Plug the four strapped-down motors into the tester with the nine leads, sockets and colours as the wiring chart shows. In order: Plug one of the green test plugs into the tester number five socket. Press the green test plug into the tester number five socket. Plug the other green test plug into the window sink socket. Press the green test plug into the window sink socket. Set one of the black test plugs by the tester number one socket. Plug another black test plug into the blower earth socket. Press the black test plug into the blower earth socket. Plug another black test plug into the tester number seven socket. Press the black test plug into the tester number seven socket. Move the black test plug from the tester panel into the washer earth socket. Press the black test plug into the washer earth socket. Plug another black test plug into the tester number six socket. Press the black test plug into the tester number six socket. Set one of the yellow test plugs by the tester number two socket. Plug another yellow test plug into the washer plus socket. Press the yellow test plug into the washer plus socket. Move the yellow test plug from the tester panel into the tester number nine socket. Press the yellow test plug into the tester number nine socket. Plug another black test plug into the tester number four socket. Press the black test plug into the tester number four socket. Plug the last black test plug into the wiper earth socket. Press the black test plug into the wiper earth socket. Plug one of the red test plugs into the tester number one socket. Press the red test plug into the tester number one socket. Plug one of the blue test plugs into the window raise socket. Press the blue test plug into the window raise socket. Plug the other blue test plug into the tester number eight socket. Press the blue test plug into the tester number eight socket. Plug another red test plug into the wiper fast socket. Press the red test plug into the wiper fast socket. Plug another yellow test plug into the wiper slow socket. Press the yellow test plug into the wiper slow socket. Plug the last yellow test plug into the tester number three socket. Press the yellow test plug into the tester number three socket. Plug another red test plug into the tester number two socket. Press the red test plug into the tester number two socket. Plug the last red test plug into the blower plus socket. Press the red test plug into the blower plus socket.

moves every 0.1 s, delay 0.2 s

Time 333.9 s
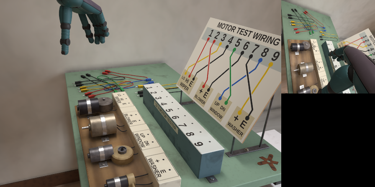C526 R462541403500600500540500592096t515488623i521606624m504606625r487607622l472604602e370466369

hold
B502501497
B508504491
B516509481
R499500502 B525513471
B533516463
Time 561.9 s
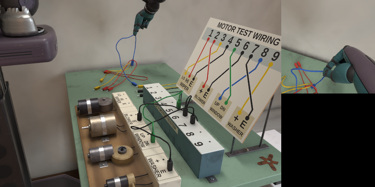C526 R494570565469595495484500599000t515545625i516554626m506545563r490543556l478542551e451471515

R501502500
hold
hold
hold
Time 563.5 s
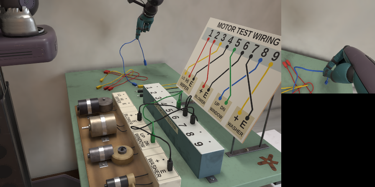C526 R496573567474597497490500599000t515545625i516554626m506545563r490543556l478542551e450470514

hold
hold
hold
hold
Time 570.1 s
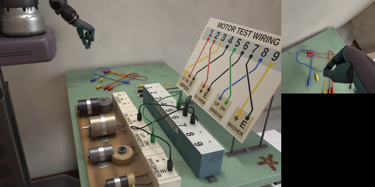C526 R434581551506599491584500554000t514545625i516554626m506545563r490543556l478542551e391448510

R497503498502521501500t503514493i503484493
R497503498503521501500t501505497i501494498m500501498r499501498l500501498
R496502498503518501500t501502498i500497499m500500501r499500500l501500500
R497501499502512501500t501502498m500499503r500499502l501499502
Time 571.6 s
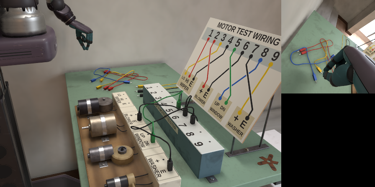C526 R432583551501600495598500517000t514542623i517553626m506544568r490542560l479540555e392450513

R514503494501493500500i501498499
R527506489503486500500t501501500i501500500m500500501r500499501l500500501e489506506
R532508486503483500500t500493500i499506500m500500504r500499503l500500502e486509509
R527507485502484501500t500487500i498511500m500500506r500499505l500500503e496508509
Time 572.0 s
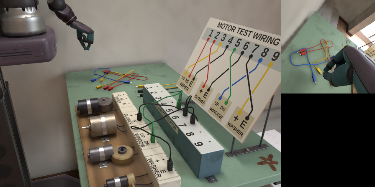C526 R436583550501600497597500524000t514542623i517554626m506544568r490542561l479540555e392450513

R523507486501486501500e518503506
R523507486501487501500r500500502l500500502e543498502
R527507486502485501500t500497501r500500501
R530507487503483501500
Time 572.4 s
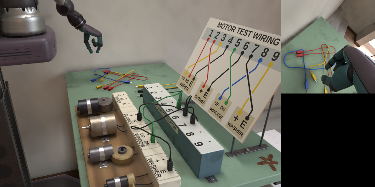C526 R445586545501600498591500541009t514530623i515564625m506544574r490541565l478540558e396452515

R534508486503481502500l501499501
R536510485504479503500t501501500
R538511483504477503500
R540511482504476503500
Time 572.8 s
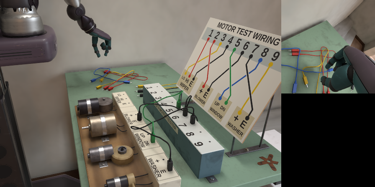C526 R456589541499600501581501559010t515529624i515564626m506544574r490540566l479539559e422452512

R541511482504476503500
R541511482503476503500e569516446
R541511482503476503500e563519442
R540512482503477503500
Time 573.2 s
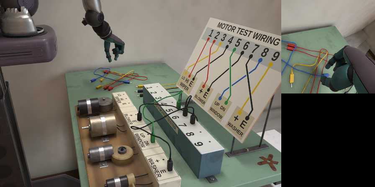C526 R470593536494600504562501579010t515529624i515564626m506544574r490540566l479539559e448456497

R537512482502478503500
R534510484502481502500e542528434
R531508486502484501500e529524452
R530508487502485501500e517518482
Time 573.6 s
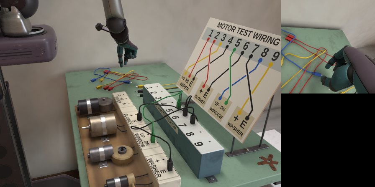C526 R482597531489599504540501592010t515529624i515564626m506544574r490540566l479539559e466464475

R532511486501482502500t500501500e512517509
R535514484500479503500e512520524
R537516483500477503500
R538517482500476504500
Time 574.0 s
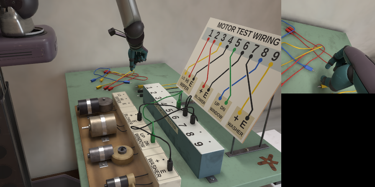C526 R494601527487599504521499598009t515530624i515564626m506544574r490540566l479539559e472470473

R538519482499476504500
R537521483499476504500
R531524486499478503500
R524524488499481503500
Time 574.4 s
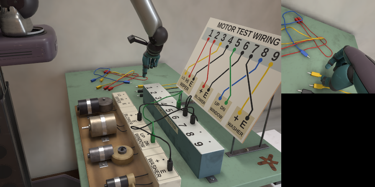C526 R507607521482598499493500600009t515530624i515564626m506544574r490540566l479539559e478482480

R514517493500488502500
hold
R501501499500498500500
R500499499
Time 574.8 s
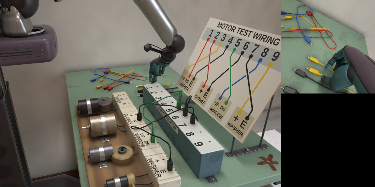C526 R513614518479598495476500597009t515530624i515564626m506544574r490540566l479539559e482494482

hold
hold
R493503499500499499500
R484509498501498498500
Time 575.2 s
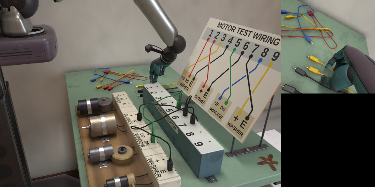C526 R514614518479598495475500597009t515530624i515564626m506544574r490540566l479539559e482494483

R480514497
R483517497501498498500e503506495
R489517497500498499500e504510496
R494515498
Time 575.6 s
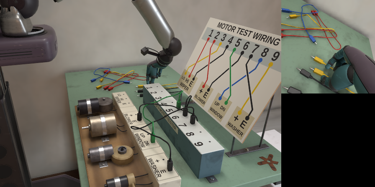C526 R509618517481598495473500596009t515530624i515564626m506544574r490540566l479539559e482494482

R497510499
hold
hold
Ri500499500
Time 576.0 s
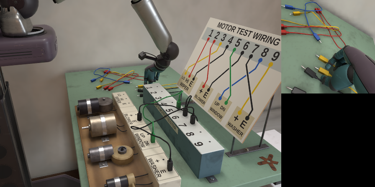C526 R507621517482598495472500596009t516530624i515564625m506544574r490540566l479539559e483496481

Rt499504500i500496500
hold
Ri500495500
Rt499506500i500494500
Ri501494500
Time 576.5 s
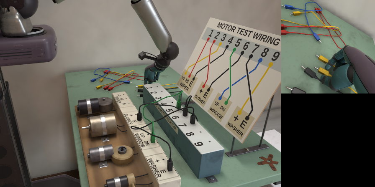C526 R508621517482598495472500596006t516531625i515561626m506544574r490540566l479539559e483496482

Rt499506500
Rt500513496i502488496
Rt501522492i504479492m500500497r500500497l500500498
Rt501523491i504479491l501500497
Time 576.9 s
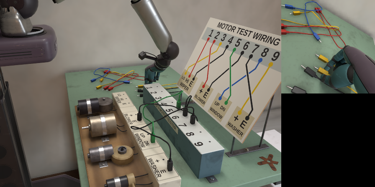C526 R508621517482598494472501596002t516533625i516557626m506544574r490540566l479539559e483496482

Rt500520493i500482493m500500497r500500497
Ri495485493m500500497r500500497l501501497
Rt501518494m500500497r500500497
Rt500517495i502486495m500500497l500500498
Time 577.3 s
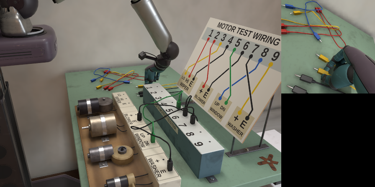C526 R508621517482598494472501596001t516534625i516555626m506544570r490540562l479539556e483496482

Rt500515496i502488496m500500497r500500497l500500498
Rt500517495i502486495m500500497l500500498
Rt501520493i503483493m500500497r500501497l500501498
Rm500500497l500501498
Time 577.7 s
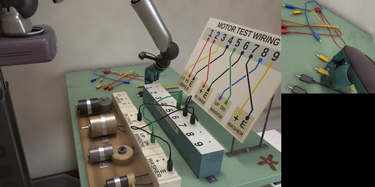C526 R508621517482598494472501596001t516533625i516555626m506544566r490540559l479540553e483496482

hold
Rm500501498r500501499l500501499
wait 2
R500504499t500521493r499501499
R502503497501501501500
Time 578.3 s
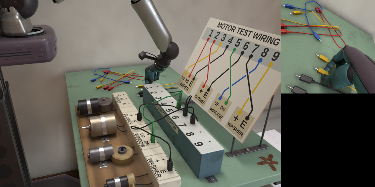C526 R508621517482598494472501596002t516533625i516555626m506545563r490542557l478542551e483496482

R504503496500506505500
R505503495499511508500
R505503495498515511500
R504504495498516512500
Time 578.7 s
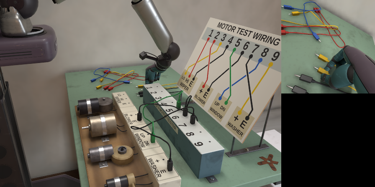C526 R508621516477597495477500597001t517535625i516556626m506545563r490542556l478542551e484498481

R504504495499517513500t500518494i503481492r500501500
R504504495499517513500
R504505494500518513500
R503505494500517513500
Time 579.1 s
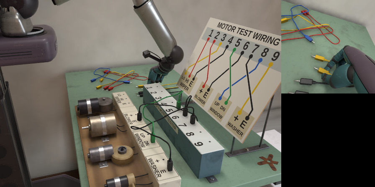C526 R509621516463593499496499600000t515536624i516557626m507545563r490543556l478542551e485502480

R502505494501517513500
R502506494501517513500
R501506494502518513500e505515483
R501506494503518513500t502516495e505515480
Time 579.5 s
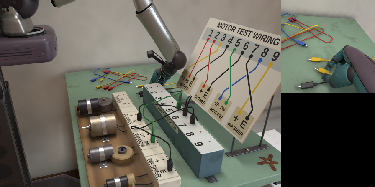C526 R510621515450586509516499599000t515536624i516557626m507545563r490543556l478542551e486506477

R500506493504517513500
R500506494504516512500
R499506495503512509500
hold
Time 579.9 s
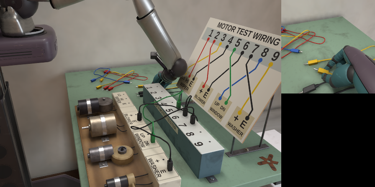C526 R511621515441577523535499594000t516536625i516557626m507545563r490543556l478542551e488510470

hold
hold
hold
R497490497498499498500
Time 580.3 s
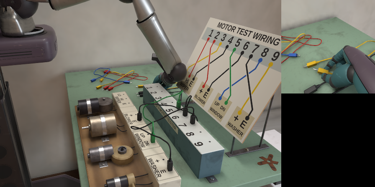C526 R511621514439574528540499592000t516536625i516557626m507545563r490543556l478542551e488511469

R497475497497498494500
R497463497495495489500
R497458498494493484500t502515495i503482493r500500499
R497459498493491481500t503517494i504480492e481443508
R497459497493491480500e478444506
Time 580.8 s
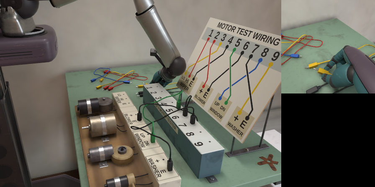C526 R511613513444580523537500593001t515535625i516557626m507545563r490543556l478542551e485497471

R497460496493491479500e475446504
R497460495493491479500t506517494i492482491e473449503
R497461494494491479500t506517494i491487494
R498462493495491479500
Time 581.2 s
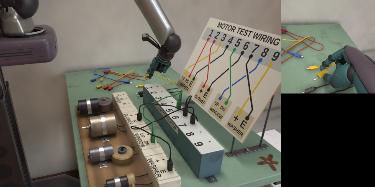C526 R511600512464592511527499596000t511538624i528551625m506545563r490543556l478542551e477478472

R498463491496491479500i499482492
R498464488496491479500
R498466484497491479500t506516495i500483493
R499469479497490479500t505511497i501487495
